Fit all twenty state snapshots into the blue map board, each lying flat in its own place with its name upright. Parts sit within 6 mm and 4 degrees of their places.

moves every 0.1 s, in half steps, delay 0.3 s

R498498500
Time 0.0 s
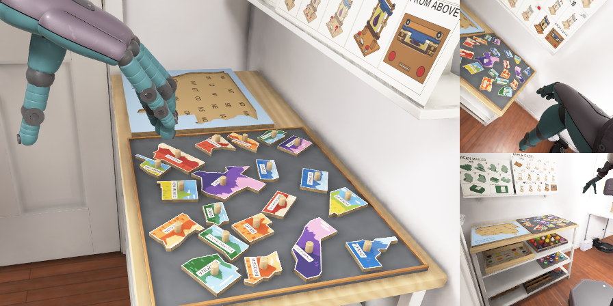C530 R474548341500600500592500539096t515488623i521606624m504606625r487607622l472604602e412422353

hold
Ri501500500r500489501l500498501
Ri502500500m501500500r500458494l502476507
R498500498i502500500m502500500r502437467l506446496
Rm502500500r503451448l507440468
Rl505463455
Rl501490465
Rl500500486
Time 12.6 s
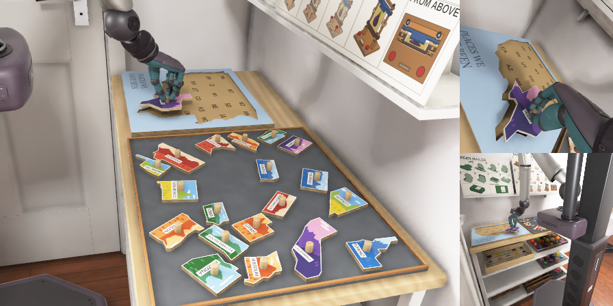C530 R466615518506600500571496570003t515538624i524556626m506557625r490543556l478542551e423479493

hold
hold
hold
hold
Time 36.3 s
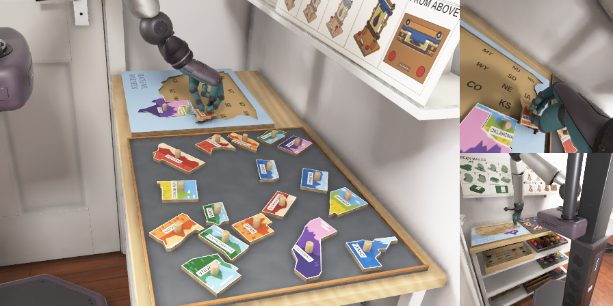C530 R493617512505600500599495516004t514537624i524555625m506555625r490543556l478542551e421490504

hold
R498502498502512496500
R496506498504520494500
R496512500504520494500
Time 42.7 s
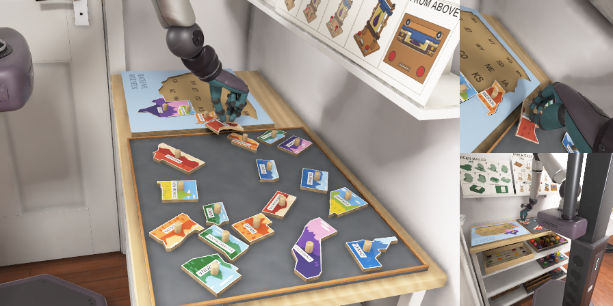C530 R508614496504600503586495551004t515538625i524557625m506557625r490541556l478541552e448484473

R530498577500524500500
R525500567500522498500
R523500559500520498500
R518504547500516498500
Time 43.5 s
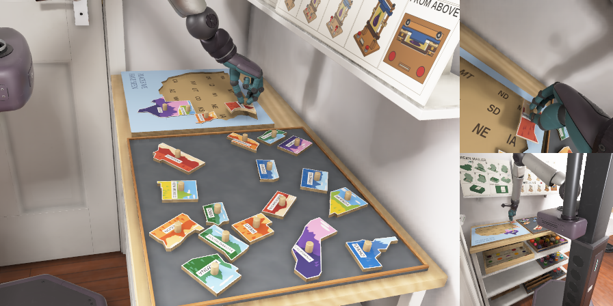C530 R518614523505600501597495524004t515538624i524557625m506557625r490543556l478541551e435496500

R500508502
hold
hold
hold
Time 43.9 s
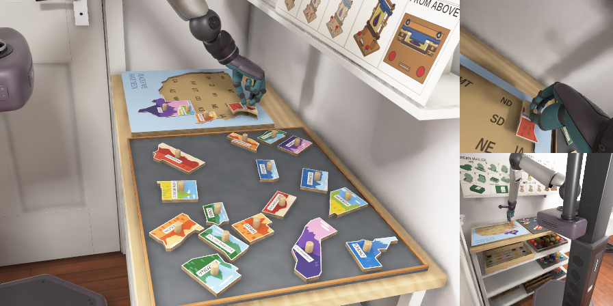C530 R520617526505600501598495520004t515538624i524557625m506557625r490543556l478541551e434501504

R500502498500504502500
R500508498498506502500
R500512498498506502500
R498514496
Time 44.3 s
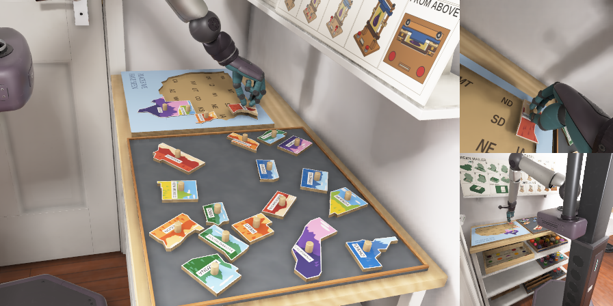C530 R520618526505600501598495520004t515538624i524557625m506557625r490543556l478541551e434501504

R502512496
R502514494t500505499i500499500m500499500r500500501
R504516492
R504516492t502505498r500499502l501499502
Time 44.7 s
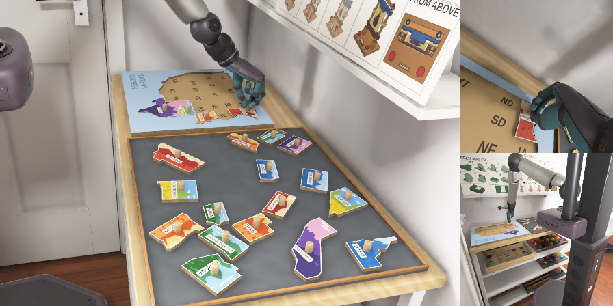C530 R520619526505600500598495517000t515541624i524555624m506553624r490543556l478541551e433503506

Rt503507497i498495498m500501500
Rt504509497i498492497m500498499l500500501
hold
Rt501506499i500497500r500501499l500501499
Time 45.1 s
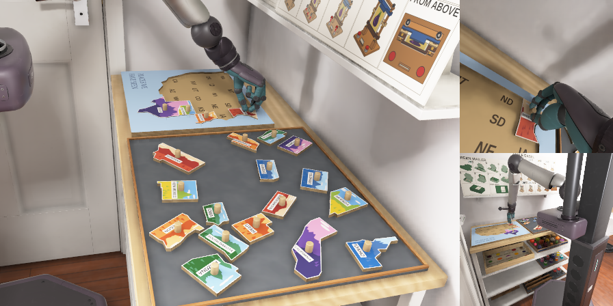C530 R521621525504600499598496517002t512540624i525559626m506554624r490542558l479541553e435504506

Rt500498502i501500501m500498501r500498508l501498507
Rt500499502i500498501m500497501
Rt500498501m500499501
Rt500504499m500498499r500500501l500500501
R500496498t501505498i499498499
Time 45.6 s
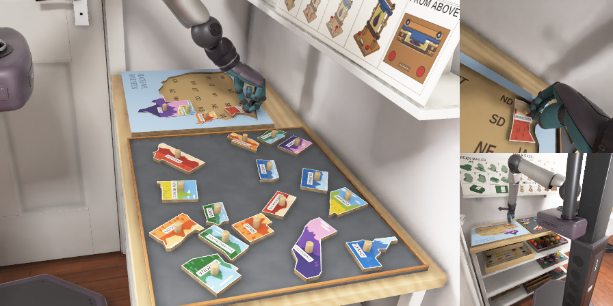C530 R521621525504600499598496517000t515543624i524554625m506553625r490541562l479539556e435504506

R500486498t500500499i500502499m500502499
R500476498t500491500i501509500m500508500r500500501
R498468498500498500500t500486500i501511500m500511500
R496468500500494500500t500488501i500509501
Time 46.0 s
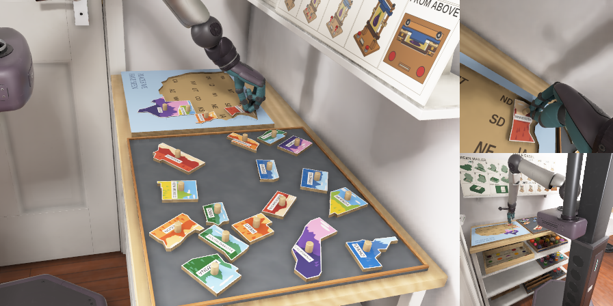C530 R521621525504600499598496517000t515543624i523553625m507553625r490540565l479539559e435504505

R496474502502486500500
R494484504502480500500
R492490506502472500500
R489496511500466500500
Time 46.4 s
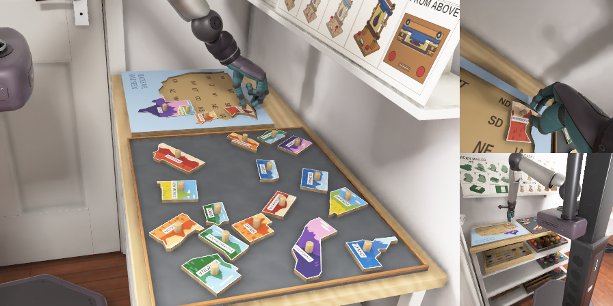C530 R520616525504600499598496519018t515531624i524564626m507564625r490540566l479539559e435499503

R489498511502466500500
R489500511502468500500
R492502506502474500500
R494504504502480500500
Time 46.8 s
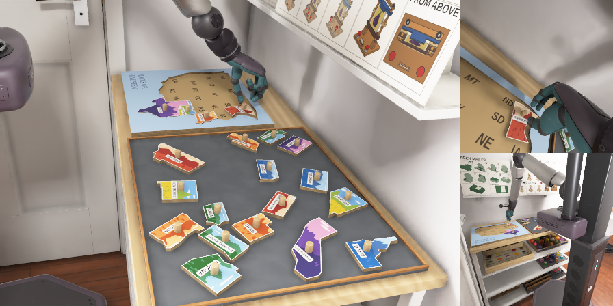C530 R519615527504600501593496536020t515529625i524564626m507564625r490540566l479539559e441495494

R496508502502488500500
R496508502
R498506500500496500500
R498502498500498500500
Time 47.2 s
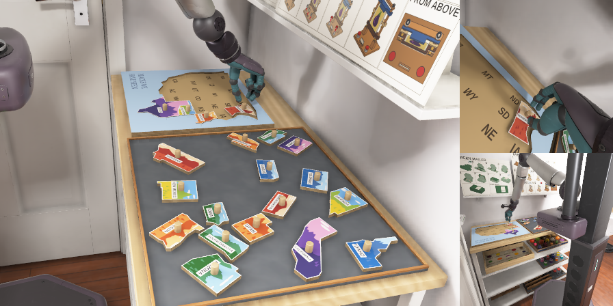C530 R518616529504600502587495549020t515529625i524564626m507564625r490540566l479539559e446494488

hold
hold
hold
R500508498t500506500i500494500m500495500
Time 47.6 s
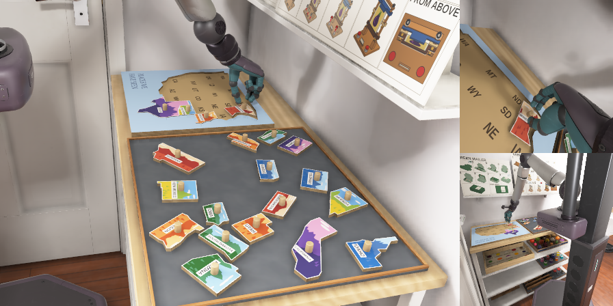C530 R518617529504600502586495551020t515529625i524564626m507564625r490540566l479539559e448495486

R500518498
R500524498t500506499i500493499m500495500
R500520498t500506499i500493499m500495500
R498512498t500505500i500494500m500495500
